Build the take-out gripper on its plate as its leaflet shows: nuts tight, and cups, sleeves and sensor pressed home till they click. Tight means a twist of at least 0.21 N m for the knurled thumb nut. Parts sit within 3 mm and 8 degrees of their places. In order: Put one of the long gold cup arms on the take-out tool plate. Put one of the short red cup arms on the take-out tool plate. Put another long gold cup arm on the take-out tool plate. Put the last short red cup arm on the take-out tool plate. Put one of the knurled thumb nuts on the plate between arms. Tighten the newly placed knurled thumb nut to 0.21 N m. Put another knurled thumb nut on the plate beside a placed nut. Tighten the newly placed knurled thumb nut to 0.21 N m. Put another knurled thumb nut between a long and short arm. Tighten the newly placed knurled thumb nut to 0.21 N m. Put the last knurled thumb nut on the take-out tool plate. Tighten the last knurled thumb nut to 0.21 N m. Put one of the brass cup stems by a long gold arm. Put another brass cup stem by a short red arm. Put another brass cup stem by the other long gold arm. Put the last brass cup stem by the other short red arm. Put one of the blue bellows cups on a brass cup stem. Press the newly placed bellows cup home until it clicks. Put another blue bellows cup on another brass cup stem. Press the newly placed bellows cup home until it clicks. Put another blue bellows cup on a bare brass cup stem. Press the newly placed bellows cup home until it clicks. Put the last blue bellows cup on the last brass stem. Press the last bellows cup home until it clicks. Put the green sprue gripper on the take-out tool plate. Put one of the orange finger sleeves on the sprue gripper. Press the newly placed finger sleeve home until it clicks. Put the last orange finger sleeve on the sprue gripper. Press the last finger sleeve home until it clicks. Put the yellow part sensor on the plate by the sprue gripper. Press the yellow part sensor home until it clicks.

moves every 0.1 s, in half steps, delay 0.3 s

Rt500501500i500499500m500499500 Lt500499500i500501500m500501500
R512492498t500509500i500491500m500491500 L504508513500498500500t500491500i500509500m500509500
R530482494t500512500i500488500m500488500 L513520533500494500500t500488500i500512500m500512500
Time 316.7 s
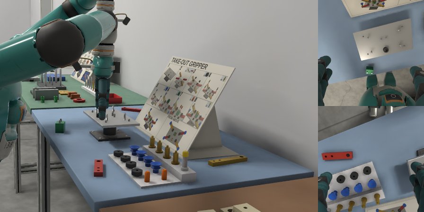C511 R464560524500600499487501599126t500425646i512574647m488574647e452513452 L456527592500600500513500401126t500575645i512426647m488426647e417490653

R558478489t500511500i500489500m500489500 L522532558500484500500t500489500i500511500m500511500
R584484486t500508499i500490499m500490499 L529542575500472500500t500491500i500511500m500511500
R598490484t500507500i500489500m500489500 L533548586500462500500t500493500i500511500m500511500
R599496481502500499500t500506500i500489500m500489500e513506519 L534550590500456500500t500494500i500511500m500511500
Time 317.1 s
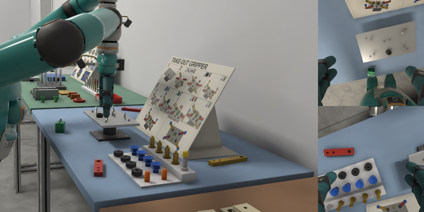C511 R468558523500600499487500599112t500435646i512564647m488564647e452512452 L457530596501600500516500401112t500565646i512436647m488436647e416491655

R587498483t500506500i500488500m500488500e510504518 L535552592500452500500t500494500i500511500m500511500e474524536
R566500488t500507500i500489500m500489500e510502518 L534550590500448500500t500494500i500511500m500511500
R542500492t500508500i500489500m500489500e509504514 L534550590502444499500t500493500i500511500m500511500
Rt500508500i500488500m500488500e504504505 L534552590502444499500t500492500i500511500m500511500
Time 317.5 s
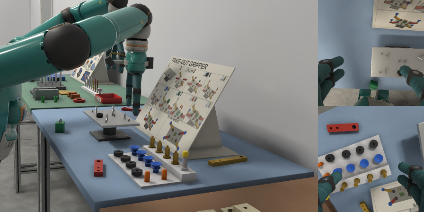C511 R490556519499600500487499599089t500444646i512550647m488550647e455514456 L465541617500600500548500412089t500556646i512450647m488450647e411500666

Rt500509500i500488500m500488500 L534552590502442499500t500491500i500512500m500512500
Rt500509500i500489500m500489500 L533550590500442500500t500491500i500511500m500511500
R500500500t500509500i500495500m500495500 L534550590500442500500t500491500i500505500m500505500
Rt500510500i500496500m500496500 L535552592502442499500t500491500i500505500m500505500
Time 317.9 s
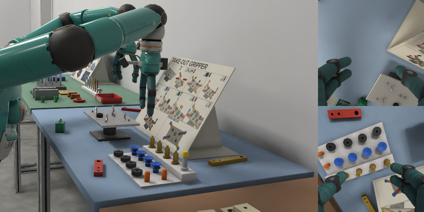C511 R496556518500600500487500599069t500452646i512538647m488538647e456515458 L472551634500600500576500435070t500549646i512461647m488461647e408503670

Rt500511500 L534552590502444499500t500489500
Rt500508498i500492498m500492498 L534550590502446499500t500496499i500505499m500505499
Rt500503500i500499500m500499500 L534550590502448499500t500487497i500512497m500512497
Rt500506499i500496499m500496499 L534550590502452499500t500496499i500502499m500502499e525518492
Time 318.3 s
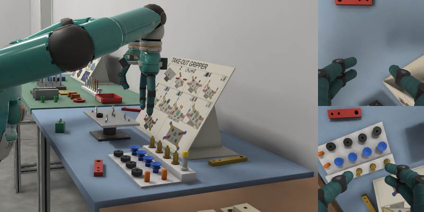C511 R496556518500600500487500599051t500463646i512530647m488530647e456515458 L479562653500600500596500474052t500538646i512469647m488469647e407509673

Rt500501501i500503501m500503501 L533548586502456499500t500489498i500506499m500506499
L531544580501462497500t500502501i500494501m500494501
L525540568502474499500i500495501m500495501
L519530551502486499500
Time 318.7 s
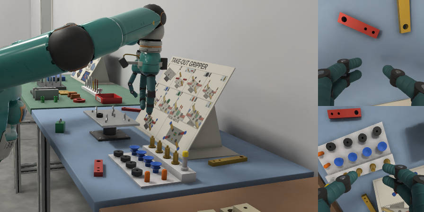C511 R496556518500600500487500599039t500470645i512526646m488526646e456515458 L487573673499600500599501511034t500528644i512477645m488477645e411514672

L513516532502492499500
L506506513
hold
hold
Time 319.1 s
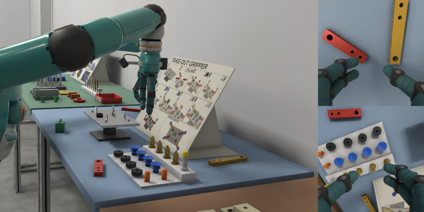C511 R496556518500600500487500599042t500470646i512529647m488529647e456515458 L492580686499600500596501528040t500529645i512472646m488472646e419519669

hold
B502503501
B505509502
B510517503
B514524504
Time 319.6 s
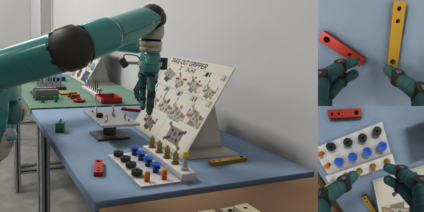C511 R496556518500600500487500599042t500470646i512529647m488529647e456515458 L492581687500600500596500529041t500530645i512472646m488472646e420520669

B517529506
B517530506
B516527505
B512521504
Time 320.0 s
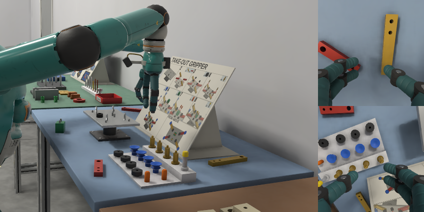C511 R499556526500600501487500599042t500470646i512529647m488529647e460515465 L494580694500600500595500530041t500530645i512472646m488472646e421520676

B507513503
hold
hold
hold
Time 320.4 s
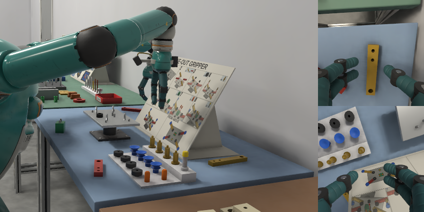C511 R505556542500600500485500599042t500470646i512529647m488529647e467515481 L497581711500600500595500531041t500530645i512472646m488472646e425520691

hold
hold
hold
hold
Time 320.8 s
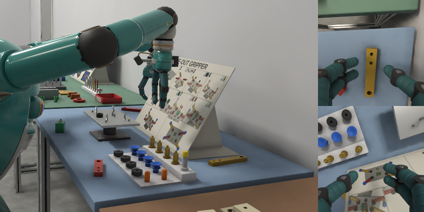C511 R504556542500600500485500599042t500470646i512529647m488529647e466515481 L496580710500600500595500531041t500530645i512472646m488472646e424520691

L500516500t500499500i500501500m500501500
L498532501t500498500
L498536501t500491498i500507499m500507499
L500530500t500498500i500501500m500501500
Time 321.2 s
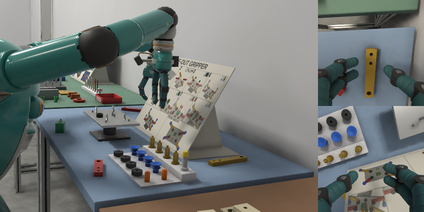C511 R504556542500600500485500599042t500470646i512529647m488529647e466515481 L496581711500600500595500531041t500530645i512472646m488472646e424520691

L500524500t500491498i500507499m500507499
L500518500t500502501i500499501m500499501
L500510500i500500501m500500501
hold
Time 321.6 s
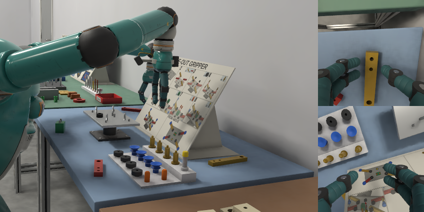C511 R504556543500600500485500599042t500470646i512529647m488529647e466515481 L496587711500600500595500532032t500524644i512475646m488475646e424523692

Li500499500m500499500
Lt500497500i500505500m500504500
Lt500489500i500512500m500512500
Lt500489500m500511500
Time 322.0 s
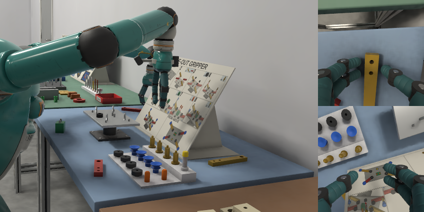C511 R504556542500600500485500599042t500470646i512529647m488529647e466515481 L496590711500600500595500532033t500526645i512475647m488476647e424524692

Lt500495499i500504499m500505499
Lt500489495i500509496m500508496
Lt500481491i500514493m500514493
Lt500480491i500515494m500515494
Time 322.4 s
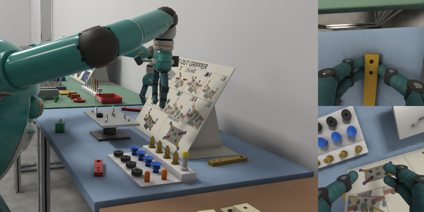C511 R504556542500600500485500599042t500470646i512529647m488529647e466515481 L496590711500600500595500531019t500519646i512483648m488483647e424524692

Li500516494m500515494
Li500515494
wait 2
L498482494500502500500
L494466487500506500500
L481456468499522498500
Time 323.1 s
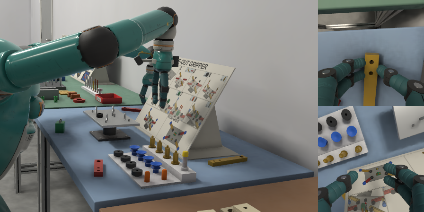C511 R504556542500600500485500599042t500470646i512529647m488529647e466515481 L496590711500600500595500532016t500517645i512484646m488484646e424524692

L468456448500542500500
L461460433498558501500
L461468427498564501500
L463474428498566501500
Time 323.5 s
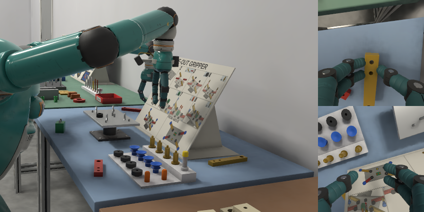C511 R505556542500600500485500599042t500470646i512529647m488529647e466515481 L494583706500600500598499520016t500517645i512484646m488484646e421520693

L466478431498566501500
L469482434498566501500e482484504
L472486436499566503500
L474486435499566503500
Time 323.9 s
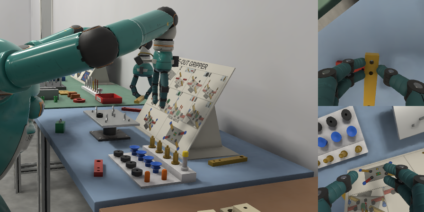C511 R504556542500600500485500599042t500470646i512529647m488529647e466515481 L485576691501600500596500473016t500517645i512484646m488484646e411516698

L474486437498566501500
L477486438498568501500
L480488439498566501500
L480490439498566501500
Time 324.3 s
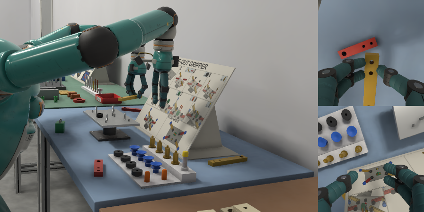C511 R504556542500600500485500599042t500470646i512529647m488529647e466515481 L479573677500600500572500431016t500517645i512484646m488484646e408513698

L480490439500566500500
L481490439500566500500e511488490
L484490440499566503500e515488489
L483490438499566503500e517490488
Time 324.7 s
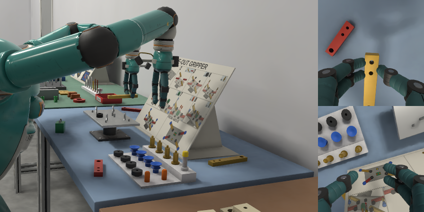C511 R504556542500600500485500599042t500470646i512529647m488529647e466515481 L475571664501600500530500405016t500517645i512484646m488484646e408513698

L483492438498566501500
L483492438498566501500
L485492436500566500500
L486492433500566500500
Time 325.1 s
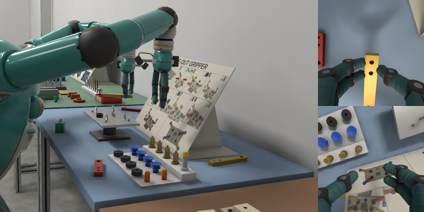C511 R504556542500600500485500599042t500470646i512529647m488529647e466515481 L471569651500600500481500402016t500517645i512484646m488484646e411511696

L488492432500566500500e532488475
L487492430498566501500e533486472
L488490426498566501500
L488492422500566500500
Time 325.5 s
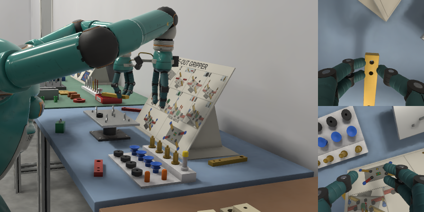C511 R504556542500600500485500599042t500470646i512529647m488529647e467515481 L468567637500600500437500422016t500517645i512484646m488484646e416510693

L490492419500566500500
L492492414500564500500
L494492413498558501500e549488439
L495494423498542501500
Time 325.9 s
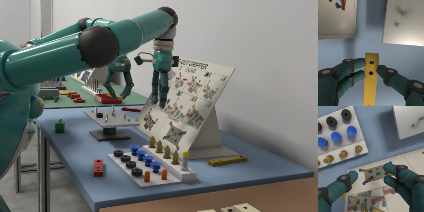C511 R504556543500600500485500599042t500470646i512529647m488529647e466515481 L465566621500600500408501462016t500517645i512484646m488484646e425507686

L498494444500526500500
L501496470
hold
L500500500
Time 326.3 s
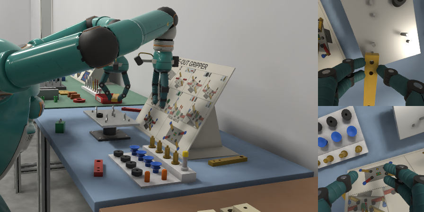C511 R504556542500600500485500599042t500470646i512529647m488529647e467515481 L464564604500600500400500498016t500517645i512484646m488484646e435506674

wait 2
L499502498
L498504494502500499500
L497506492
L498506494504500499500
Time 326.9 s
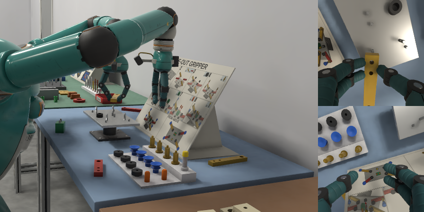C511 R504556542500600500485500599042t500470646i512529647m488529647e466515481 L464564601500600500400500501016t500517645i512484646m488484646e437505671

L499508496
L499506496
L499508498
L500510500
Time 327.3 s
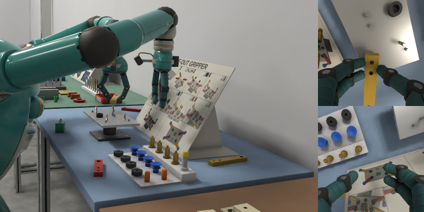C511 R504556542500600500485500599042t500470646i512529647m488529647e466515481 L464565600501600501400501501016t500517645i512484646m488484646e438505670

L500510500
L500510500
L500510500
L500510500
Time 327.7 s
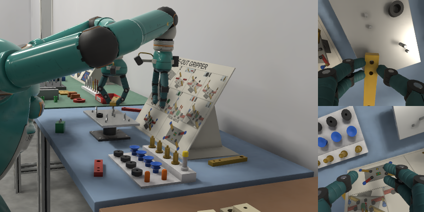C511 R504556542500600500485500599042t500470646i512529647m488529647e466515481 L463567600501600502400501501016t500517645i512484646m488484646e439506669

L500510500
L500510500
L500510500
L500510500
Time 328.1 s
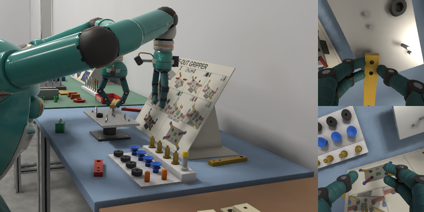C511 R504556542500600500485500599042t500470646i512529647m488529647e466515481 L464569600501600502400501501016t500517645i512484646m488484646e439507669

L500510500
L500510500
L500510500
L500508500
